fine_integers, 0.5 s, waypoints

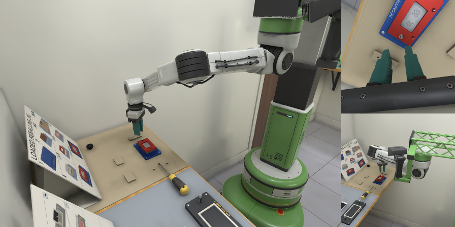R 706 -422 78, 0 0 -100, 85 53 0, 27. Base. Camera 1189 316 630, -61 -64 -47, -71 70 -3
70576,-42195,7811,-15252,-27442,28,2653,0,0,0

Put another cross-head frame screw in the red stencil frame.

70844,-44959,7733,-3792,-31157,31,2653,5,0,-1
